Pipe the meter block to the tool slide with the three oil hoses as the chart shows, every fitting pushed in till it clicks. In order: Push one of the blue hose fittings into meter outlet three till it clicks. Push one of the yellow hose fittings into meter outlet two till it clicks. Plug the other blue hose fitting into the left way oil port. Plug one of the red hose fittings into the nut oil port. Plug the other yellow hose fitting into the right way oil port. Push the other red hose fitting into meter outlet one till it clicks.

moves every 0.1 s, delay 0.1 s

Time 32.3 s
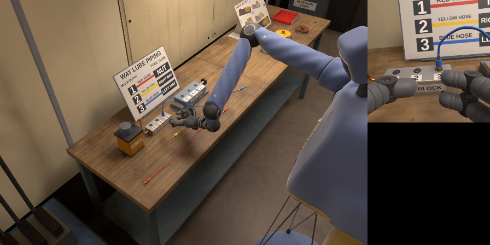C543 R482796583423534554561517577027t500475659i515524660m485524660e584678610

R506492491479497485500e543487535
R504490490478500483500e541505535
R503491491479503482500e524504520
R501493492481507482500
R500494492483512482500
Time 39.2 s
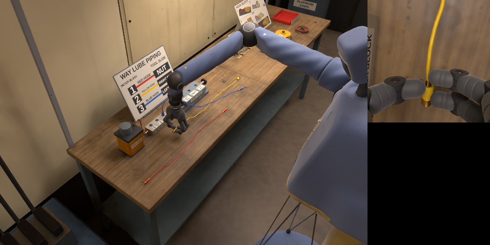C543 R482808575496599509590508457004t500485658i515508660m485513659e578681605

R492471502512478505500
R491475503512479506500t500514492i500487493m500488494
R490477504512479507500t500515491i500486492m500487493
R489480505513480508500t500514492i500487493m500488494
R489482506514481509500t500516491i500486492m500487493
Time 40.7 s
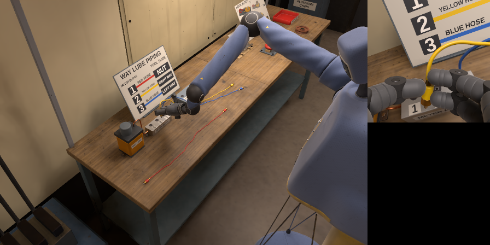C543 R460789589431546555571530564003t500485658i515508660m485513660e578674603

R488511508525501509500e474544479
R488512507526503508500
R490511506525505506500
R493510504523506504500
R496508503517505502500e495558490
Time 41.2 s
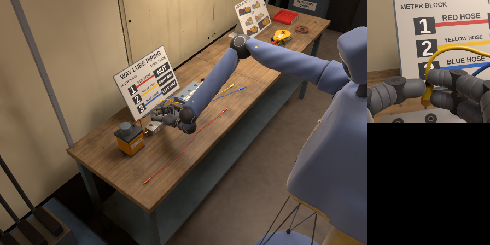C543 R454794594431511571572507569003t500485659i515507660m485513660e567702594

R499506502512504501500e499541495
hold
hold
R501500497501501501500t500517490i500486492m500486493
Rt500513492i500489494m500488494
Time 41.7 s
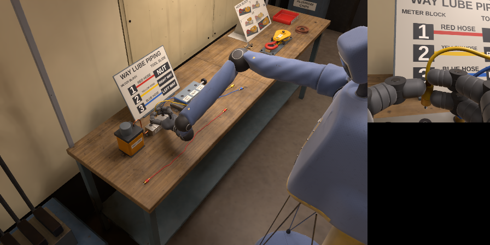C543 R454795595434503575575500566003t500485659i515507660m485513660e568714594

hold
hold
hold
R502505497501499500500
R503510497502500499500
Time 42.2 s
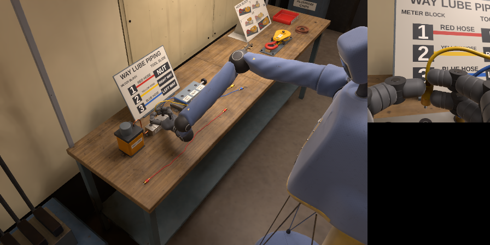C543 R454796595434502575575500566003t500485659i515507660m485513660e568715594

R503510497502500499500
R502508498502500499500
R501505498
R501505498
R501504498
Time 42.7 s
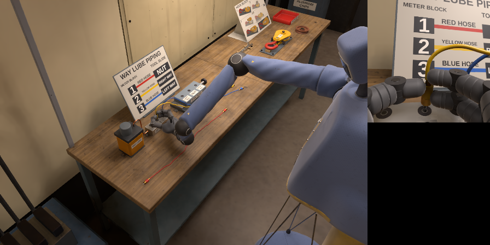C543 R454801595433501575575497567003t500485659i515507660m485513660e566717592

R501504497
Rt500514491i500488493
Rt500516490i500486492m500487493
Rt500518489i500485491m500485492
Rt500519488i500484490
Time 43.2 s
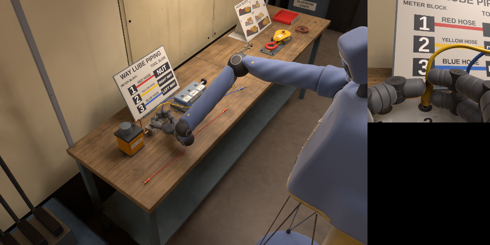C543 R454802594434501575575497566003t500485659i515507661m485513660e566718591

R501502498m500484491
R501503498
R501505498
R501507498
R501508498
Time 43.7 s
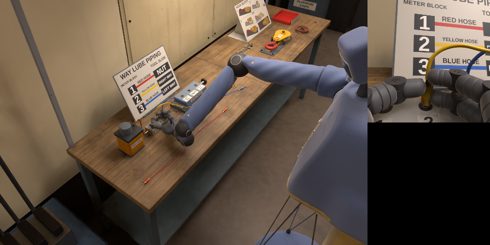C543 R454803594433501575575497567003t500485659i515507661m485513660e565718590

R501509499
R501509499
R501507499
hold
hold
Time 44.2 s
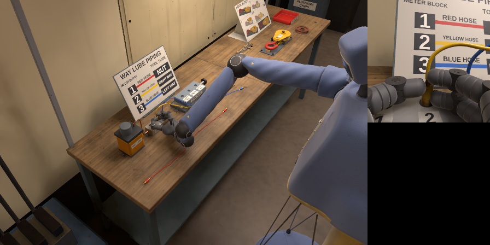C543 R454804594433500575575497567003t500485659i515507661m485513660e565718589

R501505499
R501502499
R501499499
R501497499
hold
R501497499
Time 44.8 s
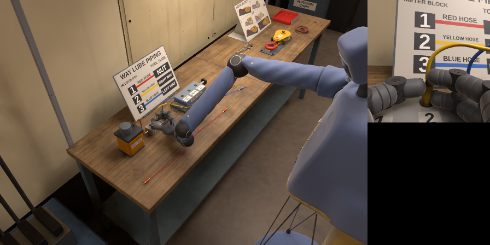C543 R454804594433501575575497567003t500485659i515507661m485513660e565718590

hold
hold
Rt500516489i500487491m500486492
Rt500506494i500499496m500496496
R501498499t500494499i500512499m500507499
Rt500490501i500516500m500511500
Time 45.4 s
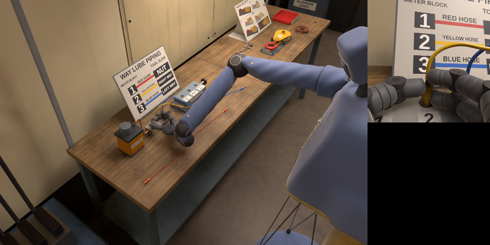C543 R454804594434501575575497566005t500484658i515509660m485513660e566719590

Rt500489502i500516500m500512501
Rt500494501i500508501m500507501
Rt500498499i500503500m500502500
Rt500500499
hold
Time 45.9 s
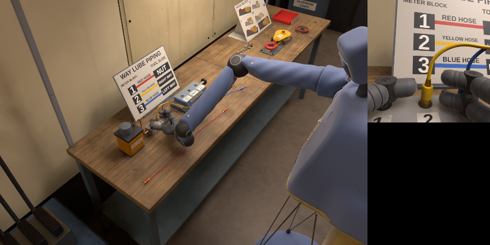C543 R454803594433501575575497567028t500474658i515524660m485524660e566718590

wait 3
R501498497
R502498497
R503498496
R505498494
R508498490
R511498487e511514510
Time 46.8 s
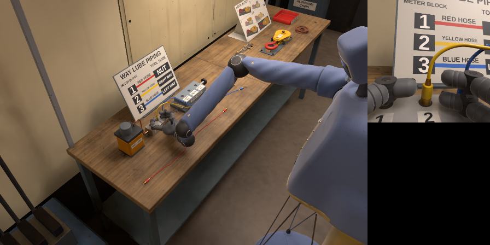C543 R456803593433501575575497567028t500474658i515524660m485524660e568722593

R516497483e516521515
R521495478e519527516
R520495478e517522513
R516495484500499501500e511509509
R513495490496498503500e506494509
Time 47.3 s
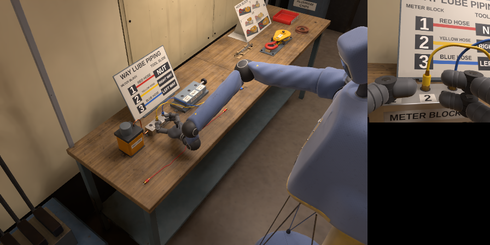C543 R464801583434502575575497566028t500474658i515524660m485524660e579735602

R514494495489496506500e506480513
R517493498483495509500e506466518
R520493501477495511500
R520492503473495511500
R521493506471496509500
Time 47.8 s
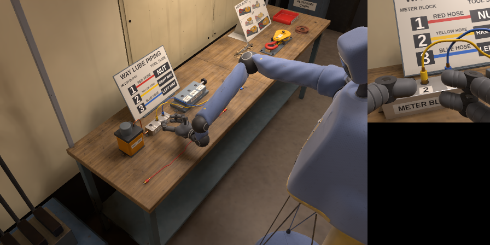C543 R473799582427512567568529568028t500474658i515524660m485524660e584717611

R522493508471498508500e511428517
R524493511470501507500
R527493514468502507500
R528493516468504506500
R529492518468506505500
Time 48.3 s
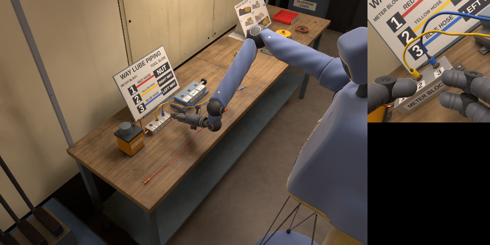C543 R486797588423532555558571540028t500474658i515524660m485524660e597687623

R530494519469507504500
R530493521470509504500e562494534
R530494522470511504500e564505533
R531494524470513503500e565509530
R533495526472515502500e561511525
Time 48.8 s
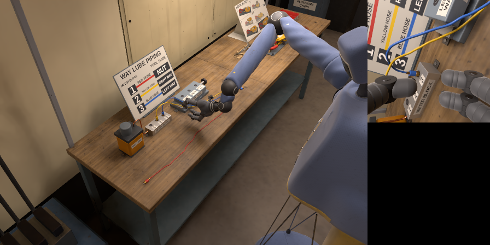C543 R503795599428553544552584484028t500474658i515524660m485524660e630687640

R533495527473517502500e557507519
R533495528473519502500e553503515
R534496529474520501500e549500512
R534496530476522500500
R534496531477523500500
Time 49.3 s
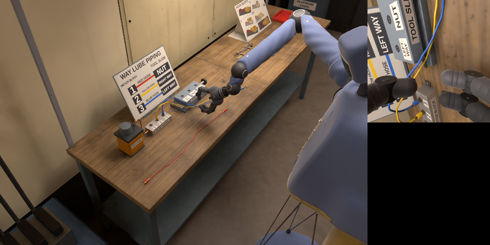C543 R522794614438570536533564431028t500474658i515525660m485524660e657688647

R533497531478524500500
R534498531479525500500e535499504
R533498531480526499500e533496502
R532498532481526499500e530500502
R532499531483527499500e528502501
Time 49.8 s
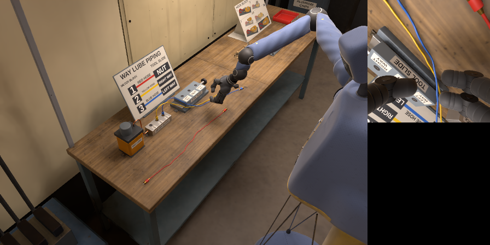C543 R541794631452582530492530405028t500474658i515525660m485524660e677688649

R532500531484528499500e526500500
R531501529484528499500
R530500530485529499500
R529501529486529499500
R528502528487529499500e515501499
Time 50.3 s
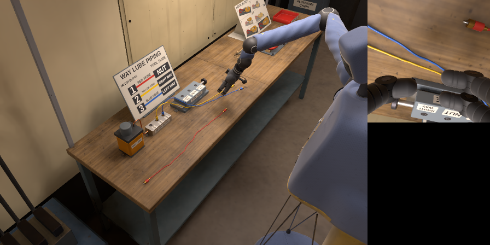C543 R559795647467591525444502417028t500474658i515524660m485524660e690689648

R527502527487530498500
R525502526488530498500
R524504524489530498500e504500500
R522505523490531498500e502498500
R521504521491531498500e501500500
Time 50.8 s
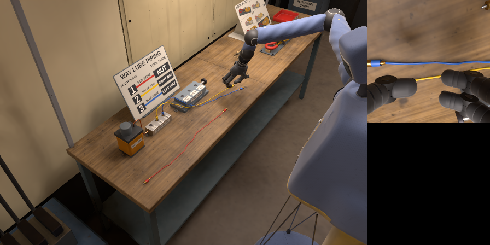C543 R573798661480596518408488462028t500474658i515525660m485524660e694688648

R520506519491531498500e500504500
R517506518492531498500e498506501
R515507516492531498500e495507501
R514508513493531498500e494506501
R511509511494531498500e493508501
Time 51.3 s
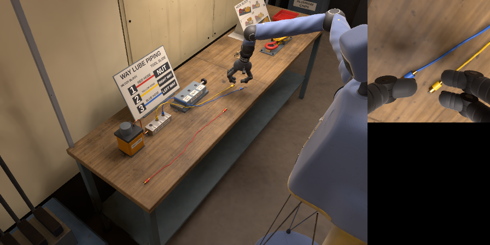C543 R583802672491599510403489521028t500474658i515525660m485524660e694691648

R508508509494532497500e487503501
R507509506494532497500e486498501
R503506503495530498500e487497501
R502505501496527498500e489503501
R502505500497521498500e491506501
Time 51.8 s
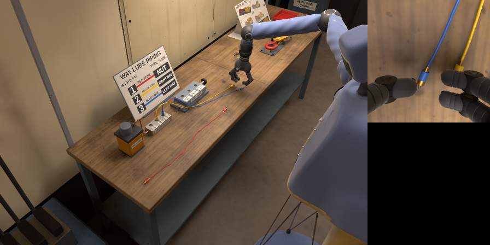C543 R587807676498600502427497569028t500474658i515525660m485524660e689690648

R500502499499513499500
R499499498500506500500
hold
hold
hold
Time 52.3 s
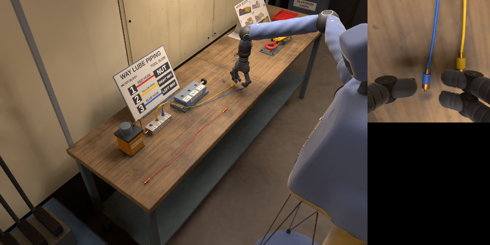C543 R587809676500600500445500583028t500474658i515525660m485524660e687691649

R502506498500500499500
R503514498500501499500
R502518498
R501517499500501500500
R501514499
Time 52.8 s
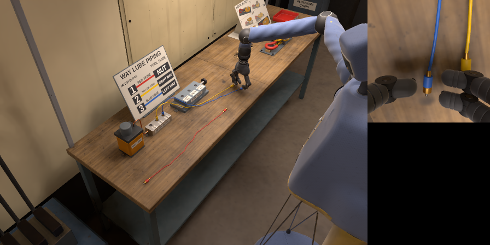C543 R588815675501600499445501584028t500474658i515525660m485524660e686695649

R501512498
R501511498
R500509499
R500504499
hold
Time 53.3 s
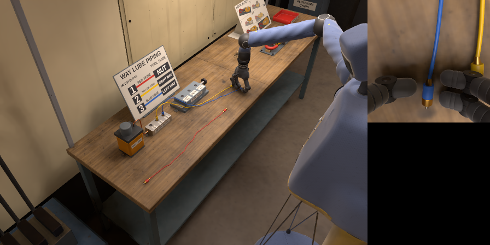C543 R588822676500600500446500584028t500474658i515524659m485524659e685697649

Rm500500501
Rt500501501
Rt500504501i500497501m500497501
R501499498t500505501i500496501m500496501
Rt500504500i500496500m500496500
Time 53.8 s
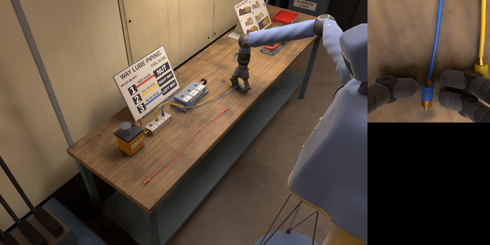C543 R588821676500600500446500584024t500476659i515523660m485522660e685697649

R501500498t500503500i500495500m500495500
R501502498t500503500i500495500m500495500
Rt500503500i500495500
Rt500503501i500496501m500496501
Rt500503501i500496501m500496501
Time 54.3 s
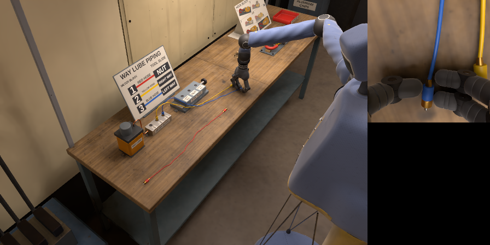C543 R588822676500600500446500584012t500481658i515515659m485516659e685697649

Rt500498500i500496500m500501500
Ri500495500m500501500
Ri500495500
Ri500495501
Ri500496501
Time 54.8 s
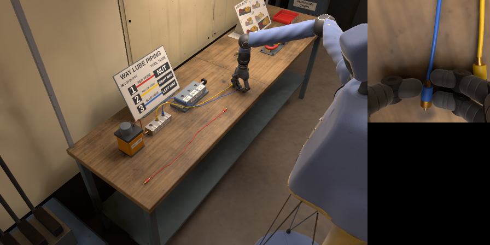C543 R588822676500600500446500584010t500480658i515510660m485515659e685697649

Ri500495501
Ri500495500
Ri500495500
Rt500504500i500499500m500499500
Rt500507498i500497498m500496499
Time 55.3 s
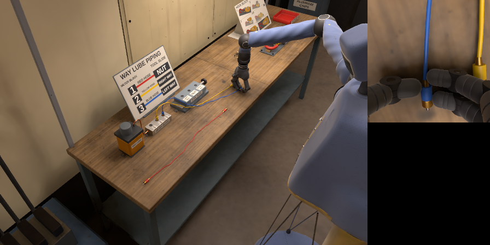C543 R588821676500600500446500584009t500479658i515506660m485515660e685697649

Rt500510496i500494496m500493497
R501501498t500512494i500492495m500491496
R501498498t500517491i500487493m500487494
R501493497501500500500t500517490i500486492m500486493e500496499
R499484496503501503500t500516491i500487492e509492500
